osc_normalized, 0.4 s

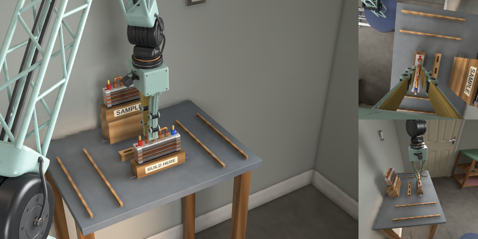R 553 -522 953, 1 0 -100, 100 0 1, 18. Base. Camera -597 18 1795, 74 -41 -53, -49 -87 -1

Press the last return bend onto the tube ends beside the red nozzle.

[0.003, 0.003, 0.239, 0.000, 0.000, 0.000, 0.34, 0.000, 0.000, 0.000]
